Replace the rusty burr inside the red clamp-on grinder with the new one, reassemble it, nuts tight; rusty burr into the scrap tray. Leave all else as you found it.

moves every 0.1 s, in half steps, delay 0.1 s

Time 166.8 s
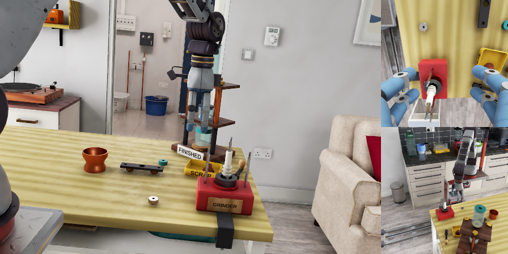C515 R505558479500600500500500600082t518451647i518549647m482548647r482452647e456442416

R395530540
R396528542
R398528541
R396528542
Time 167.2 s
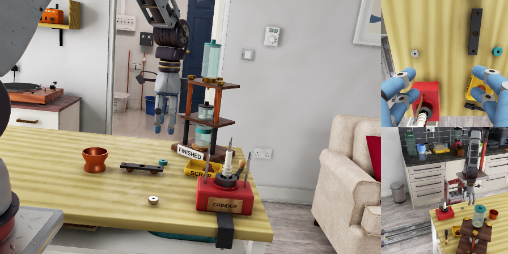C515 R483564488501600500500500600082t518451647i518549647m482549647r482452647e448442421

R395528540
R396528542
R398530541501502502500
R396528542
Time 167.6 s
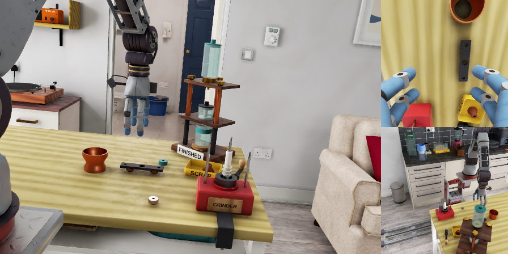C515 R462570496501600500501500600082t518451647i518549647m482549647r482452647e439445428

R400528540
R402528540
R414534533
R429540528
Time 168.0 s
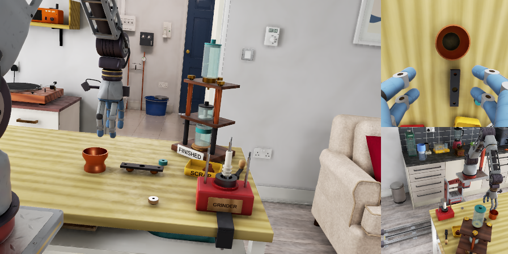C515 R442576504501600499501500600082t518451647i518549647m482549647r482452647e430449435

R452548519
R467554514
R482550509
R491542503
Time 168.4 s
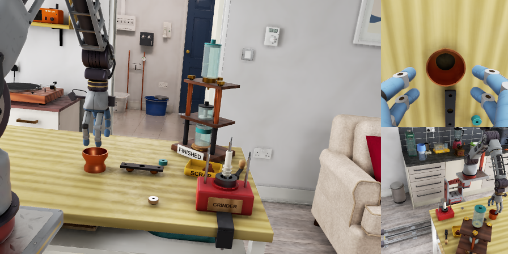C515 R434585507500600500501500600082t518451647i518549647m482549647r482452647e427453440

R498526501
R500514500
hold
hold
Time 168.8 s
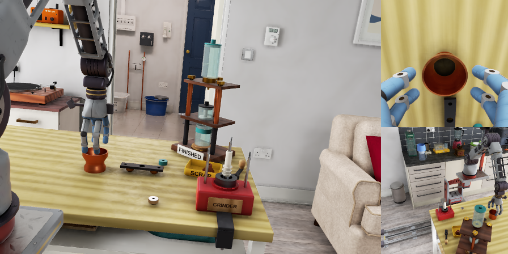C515 R434590508500600500501500600082t518451647i518549647m482549647r482452647e426457444

hold
R500512500
R500524500
R500530500
R500526500t500502500i500499500m500499500r500501500
